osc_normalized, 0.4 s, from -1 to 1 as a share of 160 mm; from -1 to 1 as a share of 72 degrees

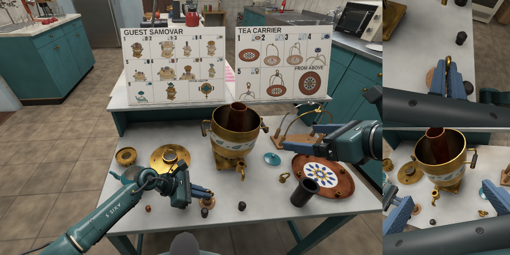R 423 -291 1046, 72 39 -58, 48 -88 1, 110. L 420 -61 797, 4 -86 -50, -100 -5 1, 5. Base. Camera 114 -3 1345, 76 -2 -64, -3 -100 0

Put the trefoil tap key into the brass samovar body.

[0.000, 0.000, 0.000, 0.000, 0.000, 0.000, -1.00, 0.062, -0.122, 0.370, 0.000, 0.000, 0.000, 1.00, 0.000, 0.000, 0.000]
